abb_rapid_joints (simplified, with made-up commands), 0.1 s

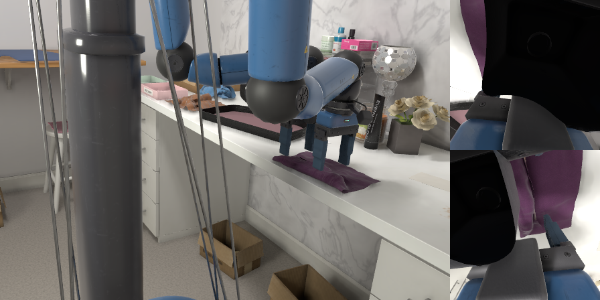R joints -24 -2 102 0 -100 -67, 396 -77 802, 0 0 -100, 100 1 0, 76. L joints -30 0 100 0 -100 -59, 388 39 801, 0 0 -100, -100 -1 0, 76. Torso joints 707. Base. Camera -302 -709 1126, 50 80 -32, 86 -51 6
T_ROB_R: MoveAbsJ [-23.7,-1.9,101.9,0.1,-99.9,-67.0], v10, fine, tool0;
T_ROB_R: g_MoveTo 75.7;
T_ROB_L: MoveAbsJ [-29.9,-0.2,99.9,-0.1,-99.7,-59.3], v10, fine, tool0;
T_ROB_L: g_MoveTo 75.8;
Set_torso [707.0];
Set_base [0.0,0.0,0.0];

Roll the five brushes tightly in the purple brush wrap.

T_ROB_R: MoveAbsJ [-23.7,-1.9,100.4,0.1,-98.4,-66.9], v60, fine, tool0;
T_ROB_R: g_MoveTo 67.7;
T_ROB_L: MoveAbsJ [-30.0,-0.3,98.5,-0.1,-98.2,-59.2], v60, fine, tool0;
T_ROB_L: g_MoveTo 67.8;
Set_base [0.0,-0.2,0.0];
